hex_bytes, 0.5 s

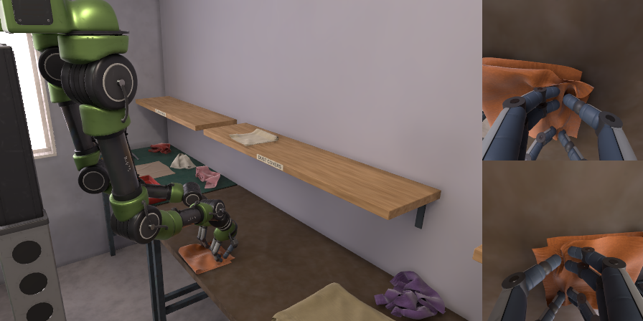R -67 809 1222, -11 99 9, -83 -4 -56, 7, tips 0 -11 143, 12 16 145, -12 10 145. L -115 809 1299, 5 99 -14, 83 4 56, 4, tips 0 10 143, 12 -13 145, -12 -11 145. Base. Camera 1607, 0 33 94, 100 0 0

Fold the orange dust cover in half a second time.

805830806797815810FFF8008218038007E28028007E58057FF7E58048748137EDFFF8007EC8068008187FD800800800800800800
